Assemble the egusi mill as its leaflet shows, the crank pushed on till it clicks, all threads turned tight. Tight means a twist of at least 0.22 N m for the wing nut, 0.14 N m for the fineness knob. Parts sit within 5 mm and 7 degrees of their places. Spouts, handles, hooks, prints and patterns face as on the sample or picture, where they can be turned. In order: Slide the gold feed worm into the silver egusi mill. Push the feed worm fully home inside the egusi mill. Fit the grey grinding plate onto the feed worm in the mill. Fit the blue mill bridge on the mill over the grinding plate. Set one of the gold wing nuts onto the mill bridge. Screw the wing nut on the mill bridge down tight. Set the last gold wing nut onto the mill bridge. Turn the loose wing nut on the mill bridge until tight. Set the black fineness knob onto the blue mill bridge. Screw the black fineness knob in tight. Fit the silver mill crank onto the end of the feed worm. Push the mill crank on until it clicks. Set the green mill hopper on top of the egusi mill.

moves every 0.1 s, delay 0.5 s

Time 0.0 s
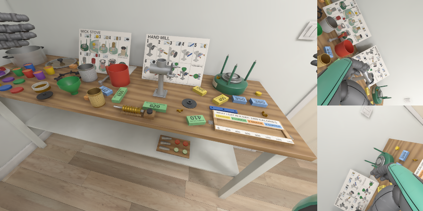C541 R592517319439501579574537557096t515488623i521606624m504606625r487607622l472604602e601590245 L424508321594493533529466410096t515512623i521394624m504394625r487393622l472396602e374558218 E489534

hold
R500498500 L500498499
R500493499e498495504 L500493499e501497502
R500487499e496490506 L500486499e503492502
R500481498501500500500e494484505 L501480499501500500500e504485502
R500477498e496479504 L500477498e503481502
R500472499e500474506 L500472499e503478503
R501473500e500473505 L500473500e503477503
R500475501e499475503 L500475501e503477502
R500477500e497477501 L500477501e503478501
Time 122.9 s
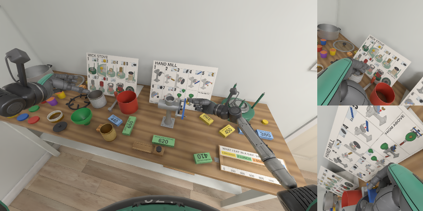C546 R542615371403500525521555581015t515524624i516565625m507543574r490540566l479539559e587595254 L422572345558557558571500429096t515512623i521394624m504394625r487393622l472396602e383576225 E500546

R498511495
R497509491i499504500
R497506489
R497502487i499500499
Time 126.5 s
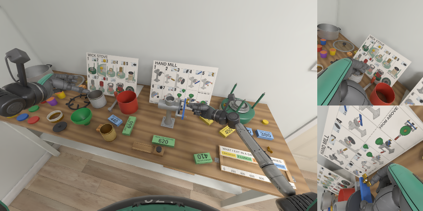C546 R541621367403500526522555581021t515524624i514576626m507543574r490540566l479539559e586597249 L422572344558558558571500429096t515512623i521394624m504394625r487393622l472396602e383576225 E500546

R500487500e507496500
R500485501i502490498e506496501
R501484503
R501482504i503488498
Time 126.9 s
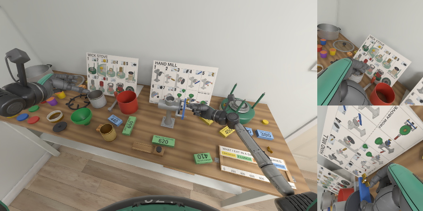C546 R541621367403500525521555581018t515524624i514571625m507543574r490540566l479539559e585597250 L422572344558558558571500429096t515512623i521394624m504394625r487393622l472396602e383576225 E500546

R502481505i503487498
R502482505i503486498
Ri504484497
Ri504483497
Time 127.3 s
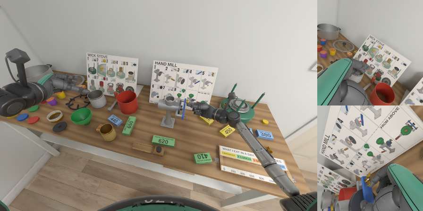C546 R540619366403501525521556580019t515524624i514572625m507543574r490540566l479539559e588596249 L422572344558558558571500429096t515512623i521394624m504394625r487393622l472396602e382576225 E500546

Ri504482497
Ri504481496
R501490505i504480496
R501497503
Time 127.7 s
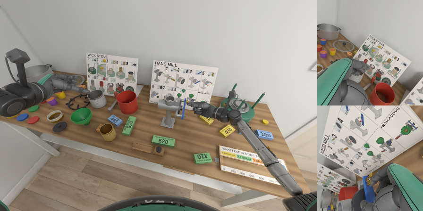C546 R541618366403501525521558579020t515524624i514575626m507543574r490540566l479539559e589595249 L422572344558558558571500429096t515512623i521394624m504394625r487393622l472396602e383576225 E500546

R510504498i505480495
R523510491503501499500i504484496
R538512484499503495500t500503500i501493499
R547513478494504490500i498506503
R548509477491506487500t500504500
R545506479490506485500t500501500i499505501
